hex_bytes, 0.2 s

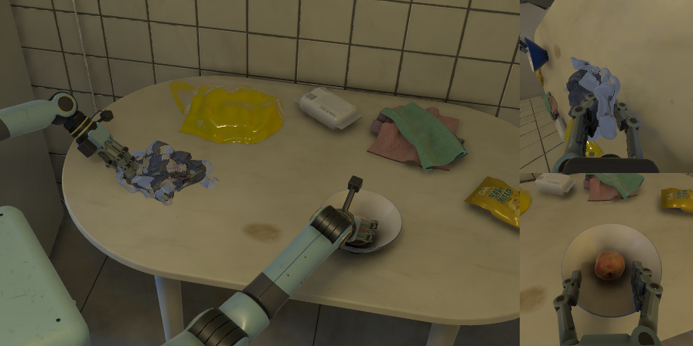R 216 1137 1069, 32 67 68, 90 0 -43, 79. L -313 1192 1291, 69 69 -23, -67 72 19, 6. Camera 1234, 1 68 73, 100 -1 0

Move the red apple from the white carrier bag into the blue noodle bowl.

80484B6298888477A03D1801800800800800800F5F
